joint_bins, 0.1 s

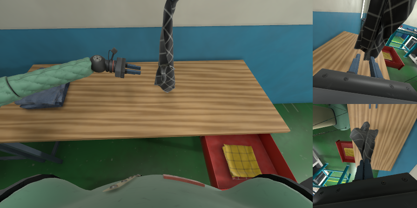R joints 118 28 -99 99 115 -106 -37, 709 -54 1427, -10 -26 -96, 95 27 -17, 2. L joints 60 56 -78 109 143 -33 -80, 713 102 1091, 7 -96 -26, -100 -8 0, 28. Torso joints 836. Base. Head 0 54. Camera 137 4 1584, 58 0 -82, 0 -100 0

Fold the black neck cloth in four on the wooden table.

128 128 128 128 128 128 128 0 128 128 128 128 128 128 128 71 128 128 128 128 128 128
